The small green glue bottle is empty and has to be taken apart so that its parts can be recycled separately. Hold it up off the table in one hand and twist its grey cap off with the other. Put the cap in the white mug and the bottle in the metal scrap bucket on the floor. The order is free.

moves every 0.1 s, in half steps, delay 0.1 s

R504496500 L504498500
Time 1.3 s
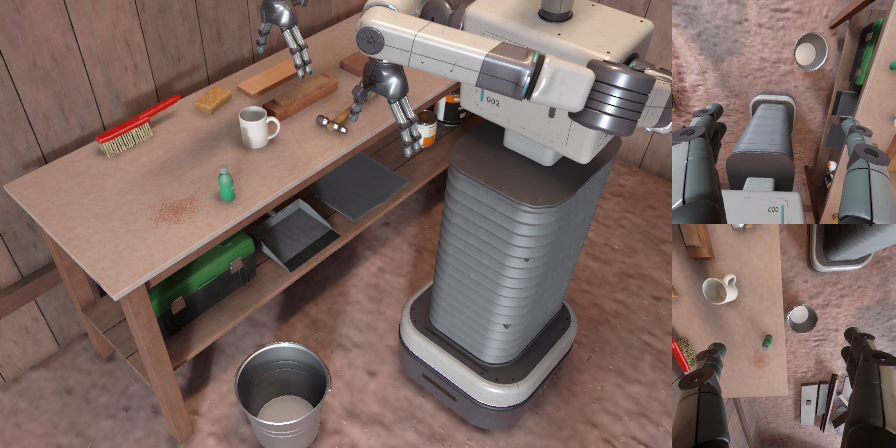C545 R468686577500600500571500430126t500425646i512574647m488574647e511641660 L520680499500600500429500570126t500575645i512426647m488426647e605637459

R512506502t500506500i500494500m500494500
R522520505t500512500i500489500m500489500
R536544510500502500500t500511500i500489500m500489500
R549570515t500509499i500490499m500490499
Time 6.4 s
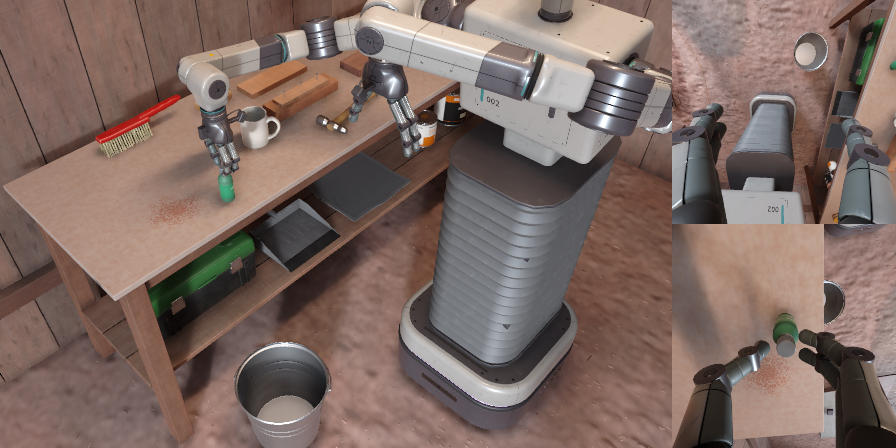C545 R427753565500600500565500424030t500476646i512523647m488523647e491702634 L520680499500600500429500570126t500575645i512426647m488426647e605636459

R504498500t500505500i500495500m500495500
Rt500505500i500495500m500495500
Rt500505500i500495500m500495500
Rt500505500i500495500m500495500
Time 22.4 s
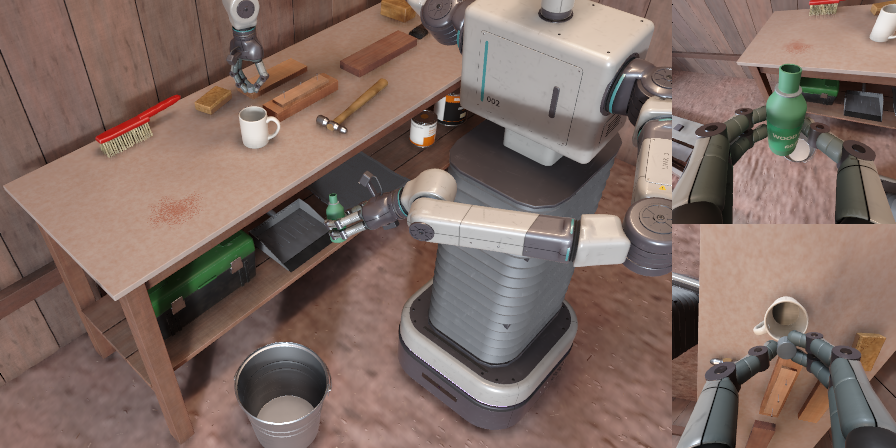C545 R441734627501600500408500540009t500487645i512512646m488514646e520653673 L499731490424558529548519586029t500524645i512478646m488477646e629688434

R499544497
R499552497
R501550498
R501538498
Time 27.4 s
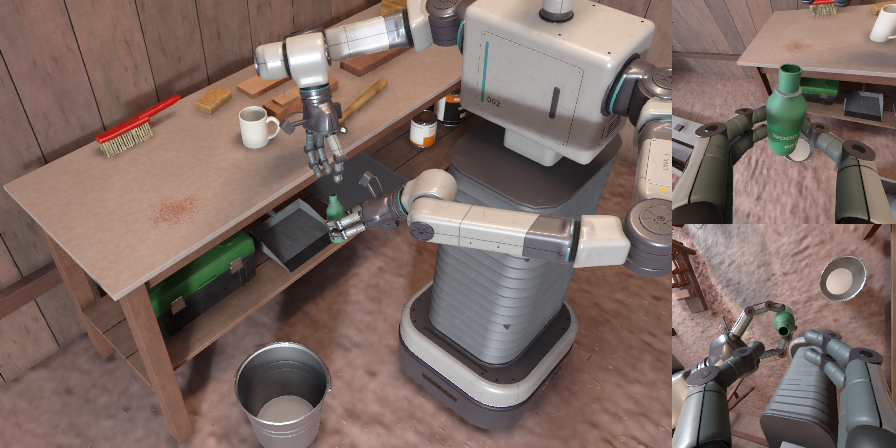C545 R495706499515594469451535580043t500470645i512530646m488530646e483693601 L499731490424558530548519586029t500524645i512478646m488477646e629688434

hold
hold
Li500523491m500523492
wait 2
R505508496t500504500i500496500m500496500
R508518489501502503500
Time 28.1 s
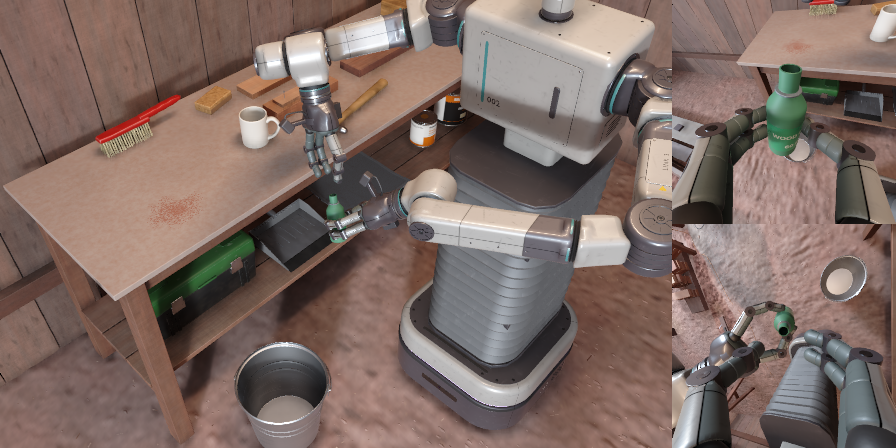C545 R495705499515594469451535580043t500470645i512530646m488530646e482693601 L499731490424558530548519586029t500524645i512478646m488477646e629688434

R510528485502502505500t500504500m500496500
R509532482502500505500t500504500i500496500m500496500
R508532486t500504501i500496501m500496501
R507524490501500503500t500504501m500496501
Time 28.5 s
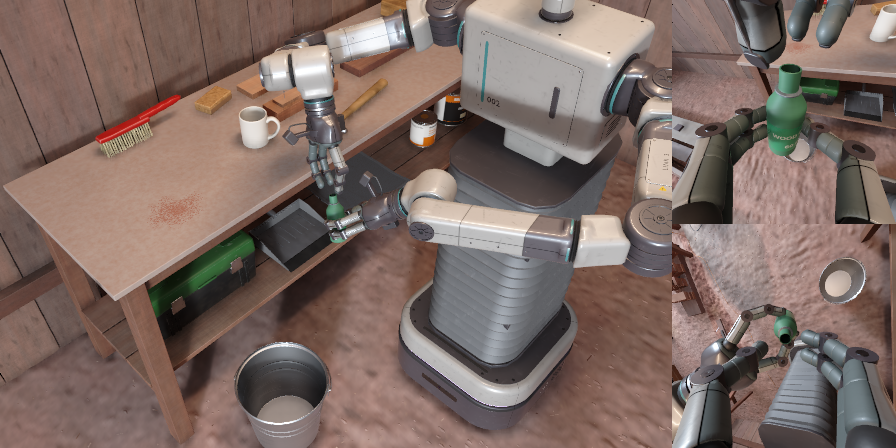C545 R496712496513594469450533580034t500474645i512526646m488526646e483695599 L499731490424558530548519586029t500524645i512478646m488477646e629688434

R505516496t500505500i500496500m500496500
R504510497t500506500i500495500m500494500
Rt500506500i500495500m500494500
Rt500506500i500495500m500495500
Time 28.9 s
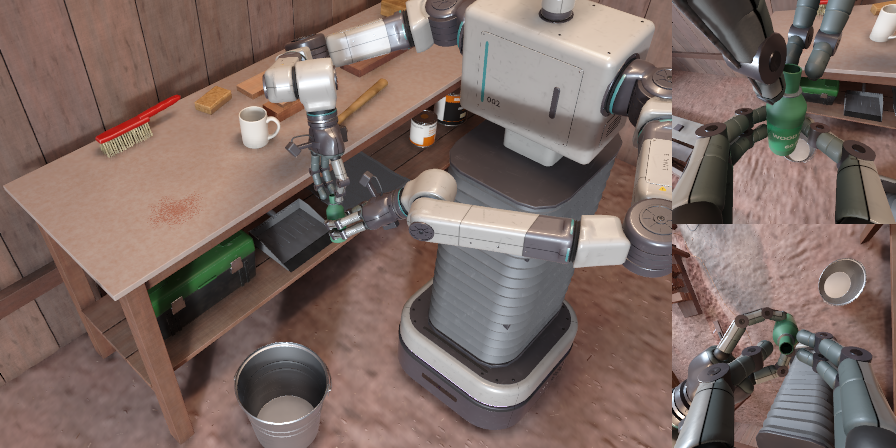C545 R497716494512595470450532581023t500480646i512521647m488521647e483696599 L499731490424558530548519586029t500524645i512478646m488477646e629688434

Rt500506500i500495500m500494500
Rt500506500i500495500m500494500
Rt500506500i500495500m500494500
Rt500501500i500495500m500494500
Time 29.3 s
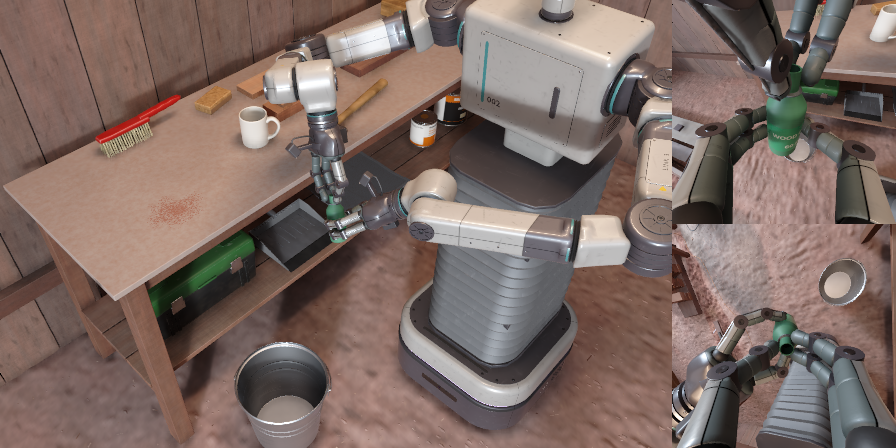C545 R497716494512595470450532580010t500487646i512515647m488514647e483697599 L499731490424558530548519586029t500524645i512478646m488477646e629688434

Rt500500499i500498500m500499499
Rt500513494i500492497m500491496
Rt500525487i500485493m500483492
Rt500531481i500478488m500477488
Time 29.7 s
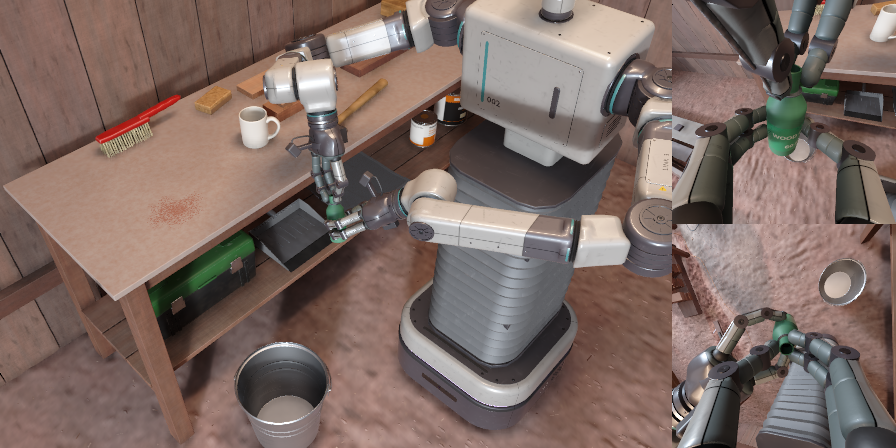C545 R497716494512595470450532580006t500488646i512512647m488511647e483697599 L499731490424558530548519586029t500524645i512478646m488477646e629688434

Rt500528482 Lt500477491i500518493m500518494
Rt500527483i500478489 Lt500492498i500506499m500506499
Rm500478489 Lt500501500i500499500m500499500
Lt500501500i500499500
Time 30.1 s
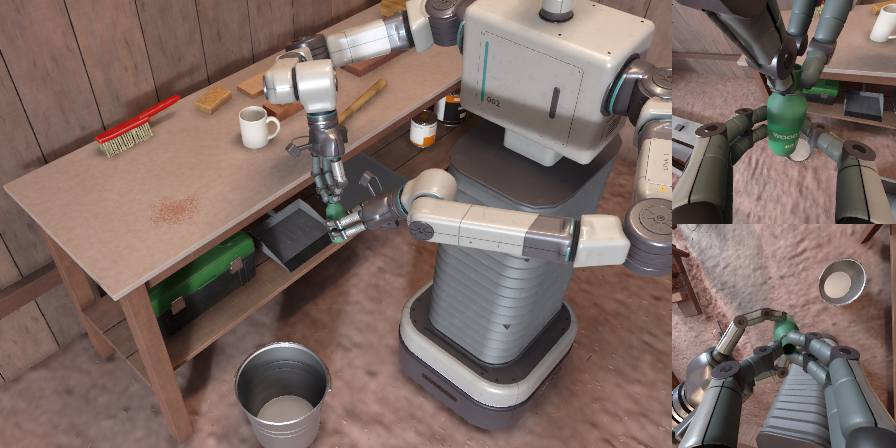C545 R497717494512595470450532581002t500492644i512512646m488510646e483697599 L499731490424558529548519586031t500526645i512478646m488477646e629688434

Lt500501500i500498500m500498500
Lt500501500i500498500m500498500
Lt500505500i500493500m500494500
Lt500509500i500491500m500491500
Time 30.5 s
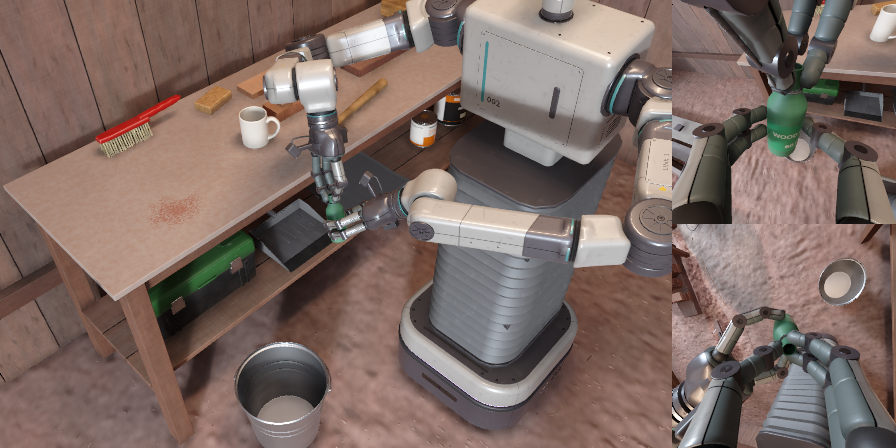C545 R497716494512595470450532581001t500492644i512512646m488510646e483697599 L499731490424558529548519586036t500528646i512475646m488474647e629688434

Lt500506500i500492500m500493500
hold
Lt500501500
hold
L504496500
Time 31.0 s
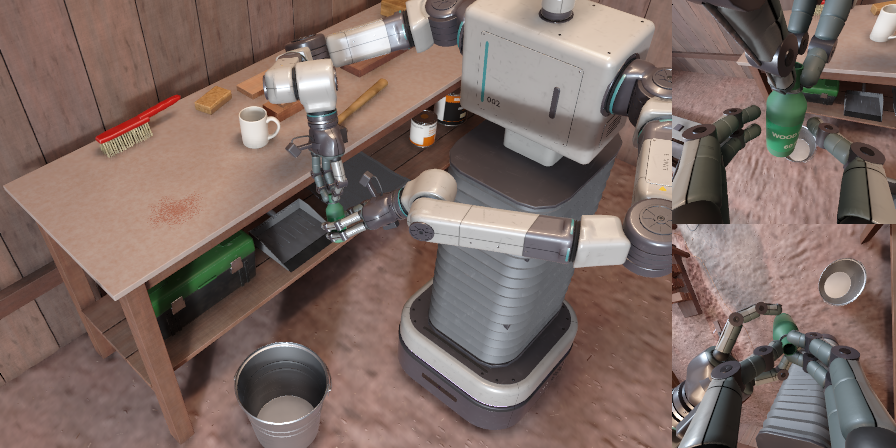C545 R497716494512595470450532580001t500492644i512512646m488510646e483697599 L499731490424558530548519586051t500535646i512467646m488466647e629688434

L515486497
L531474489
L552460478
R504500500 L568450471e568478479
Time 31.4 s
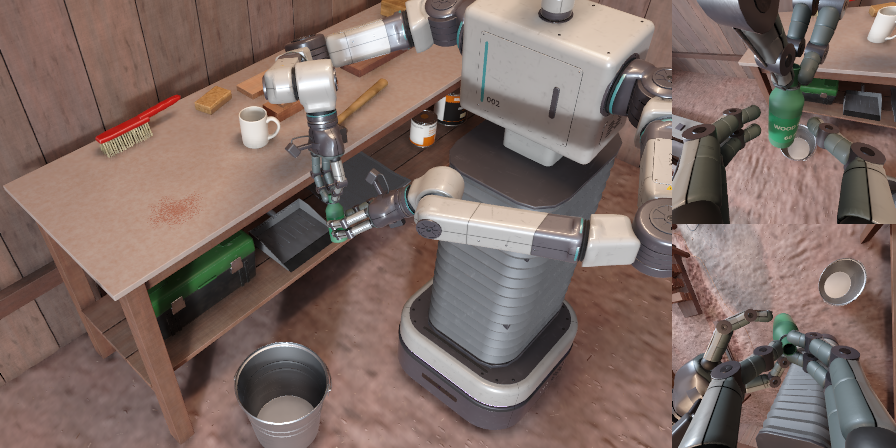C545 R497716494512595470450532580001t500492644i512512646m488510646e483697599 L503728488424558529548519586051t500535646i512466646m488466647e632687433

R504516497504502505500 L574446463e576480481
R502538496509504509500t500526484i500477488 L575448458e580484486
R501568494516506517500 L574450451
R502590492521508525500 L567450447
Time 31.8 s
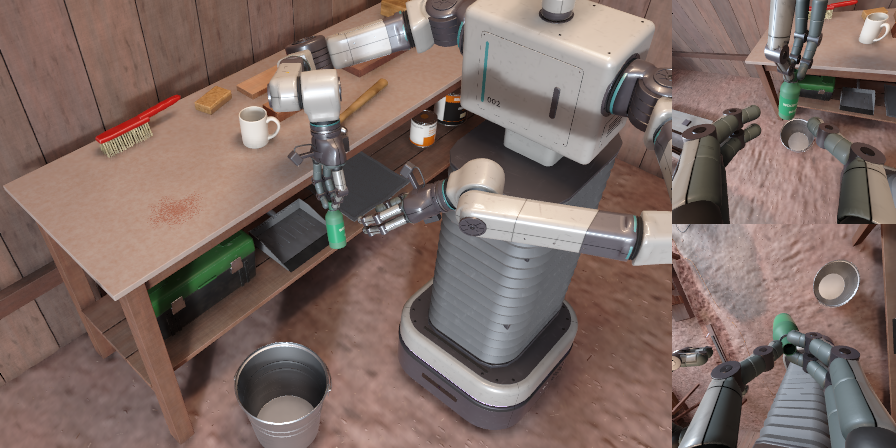C545 R496723494507596474450526583001t500492644i512511646m488510646e484697598 L519717479424558529548519586051t500535646i512466646m488466647e649682429

R501604494522510527500 L567456443
R500604496522510527500 L565458442
R500608500522508527500 L562458443
R499606502522508527500 L559462445
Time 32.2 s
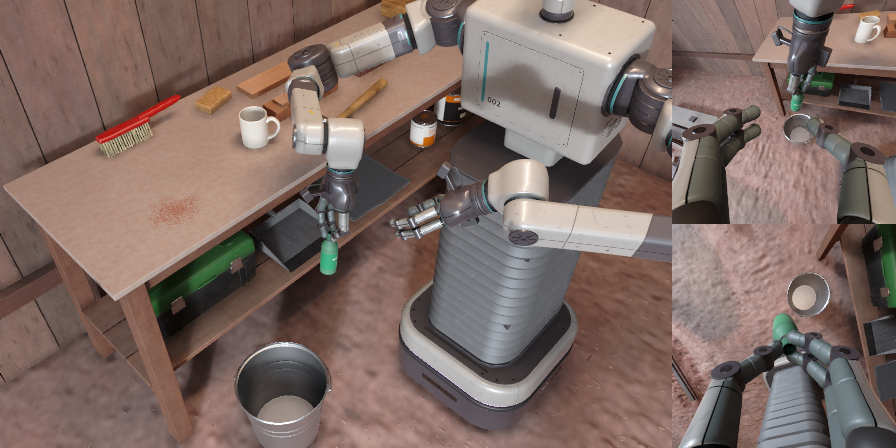C545 R496746493486599491453501588001t500492644i512511646m488510646e486701591 L533708466424558529548519586051t500535646i512466646m488466647e668681429

R497604505522510527500 L543472462
R499608506523510528500 L527480476
R499606506522508527500 L510490490
R500610509521508529500
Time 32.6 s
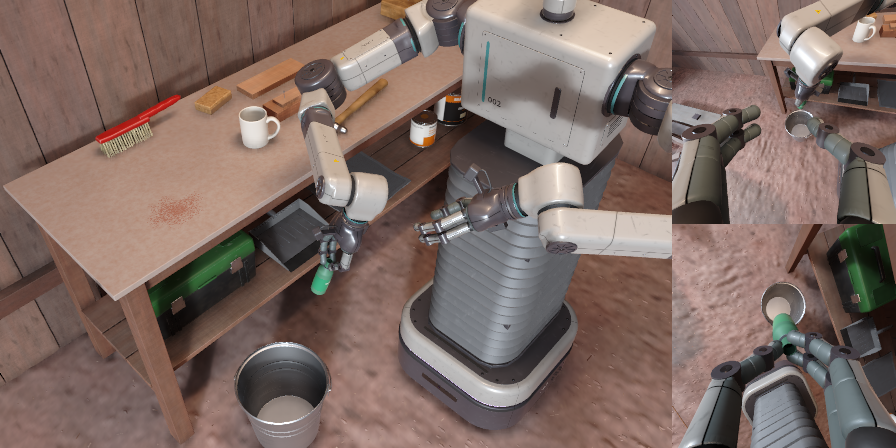C545 R495770494466594509462477589001t500492644i512511646m488510646e490706581 L542702458424558529548519586051t500535646i512466646m488466647e679680431

R497608510521508529500e537522436
R497608510520508526500e541512427 L500496504
R494602508514506521500e543516437
R493604510509504514500
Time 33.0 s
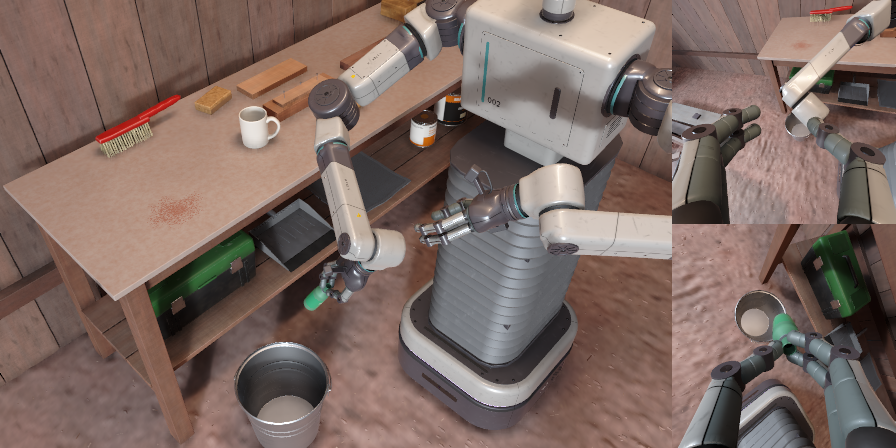C545 R493794496449582526474457586001t500492644i512511646m488510646e498711567 L542702458424558530548519586051t500535646i512466646m488466647e679680431

R492604511
R492604511
R491604509
R493594510
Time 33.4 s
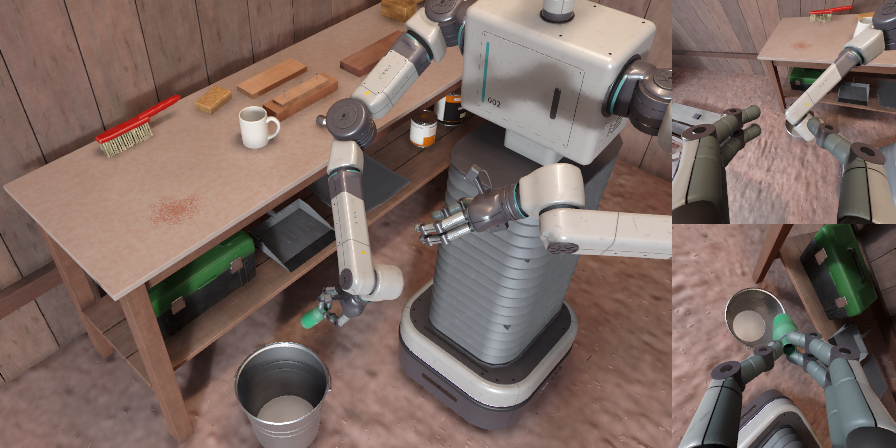C545 R491818497446579529477453585001t500492644i512511646m488510646e508719560 L541702458424558530548519586051t500535646i512466646m488466647e679680431

R495570509
R497544505e533512477
R499516502e518500483 Le498494499
Re509498491
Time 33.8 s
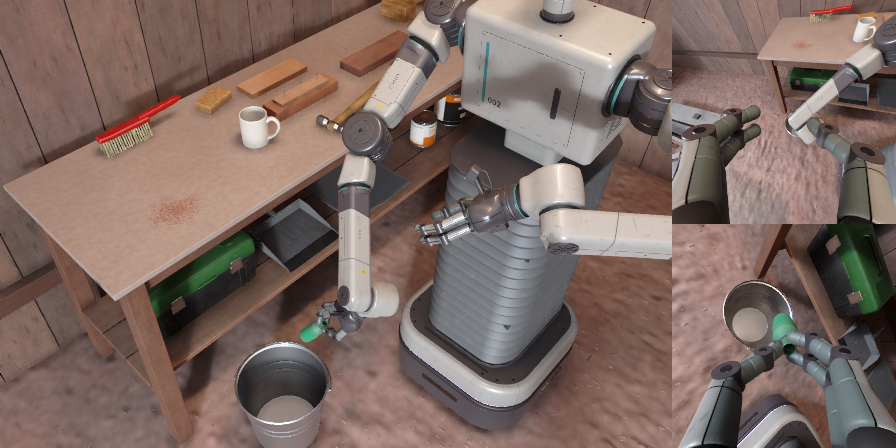C545 R490832498446579529477453585001t500492644i512511646m488510646e517725555 L542703458424558530548519586051t500535646i512466646m488466647e679680431

hold
Rt500525485
L501498503
hold
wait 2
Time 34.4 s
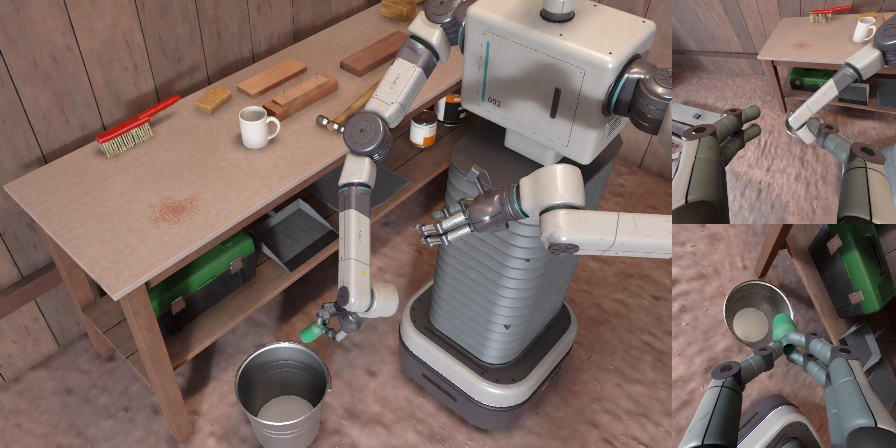C545 R490832498446579528477454585001t500492644i512511646m488510646e518725555 L542703458424558530548519586051t500535646i512466646m488466647e679679431

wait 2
R498496504 L497498505
R496496503
hold
Ri500476487
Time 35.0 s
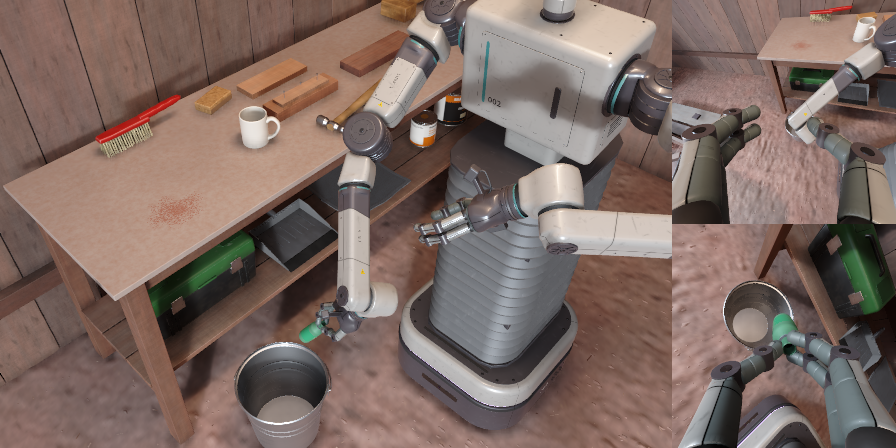C545 R490832498446579528477454585001t500492644i512511646m488510646e518725555 L541703458424558530548519586051t500535646i512466646m488466647e679679431

hold
R501498503
R503504504e501508494 L500504504e495516497
R503514504e497516494 L498514504e491538495
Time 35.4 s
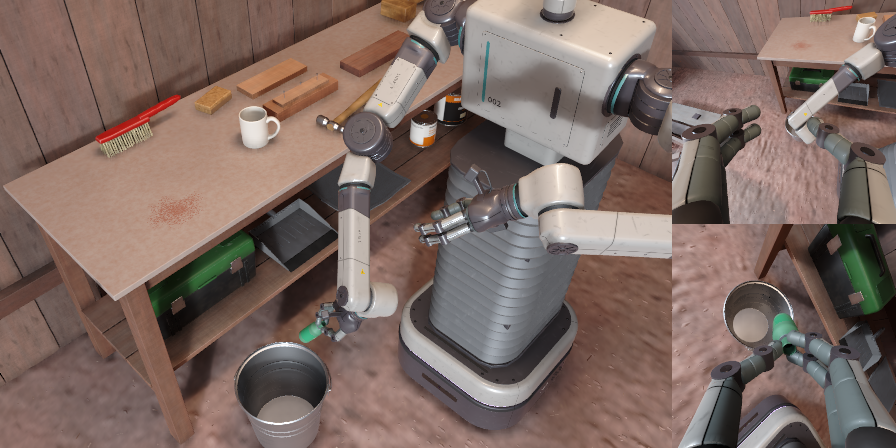C545 R490832498446579528477454586001t500492644i512511646m488510646e518725555 L541703458424558529548519586051t500535646i512466646m488466647e679679431

R501526503e489528494 L499526502501500498500e489554494
R499534502e485538494 L500536500e490562493
R503544504503500499500e486546492 L499544502e491568491
R503550504e488550489 L499548502500500500500e491570491
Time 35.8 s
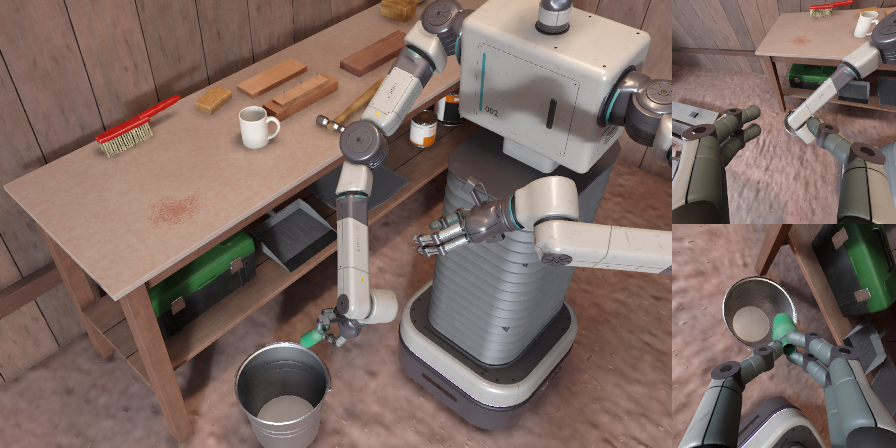C545 R490840499446579528476453585001t500492644i512511646m488510646e515730554 L541711458424558530548518586051t500535646i512466646m488466647e678690430

R501548503500500500500e481548492 L500548504e491568491
R501542503e478546495 L500542504e491562491
R498540504e478546495 L501540503500500500500e491560491
R501538503e478546495 L499538502e490558490
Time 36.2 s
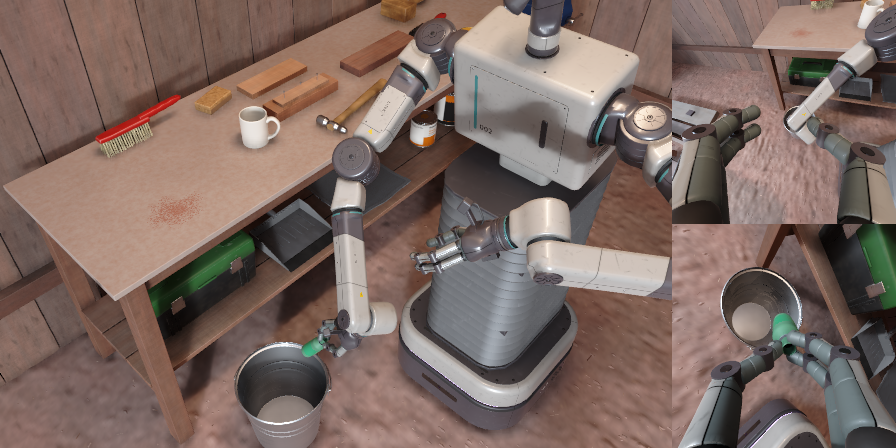C545 R490851499446579529476453585001t500492644i512511646m488510646e511741553 L541722458424558530548518586051t500535646i512466646m488466647e677704428

R502536501e476546494 L499536502e488558489
R501538503e476548494 L500538504e489560487
R499536502e475548496 L500536504e489558487
R499536502e476548494 L501536503e489558487
